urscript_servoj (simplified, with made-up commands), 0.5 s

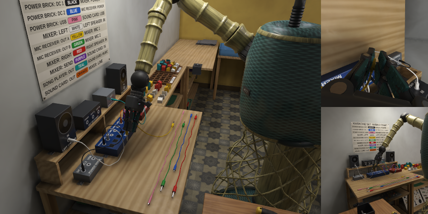R joints 127 21 27 113 -62 -8 110, 728 -44 157, 26 43 -86, 72 51 47, 12. Torso joints 666. Base. Camera 741 909 762, -14 -87 -46, -99 15 2
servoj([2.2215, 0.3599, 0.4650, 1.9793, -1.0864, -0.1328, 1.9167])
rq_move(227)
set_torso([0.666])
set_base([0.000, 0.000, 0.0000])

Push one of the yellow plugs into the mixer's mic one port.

servoj([2.3228, 0.0773, 0.2828, 1.9124, -1.2849, -0.3548, 1.8173])
rq_move(255)
set_base([0.000, 0.000, -0.0002])
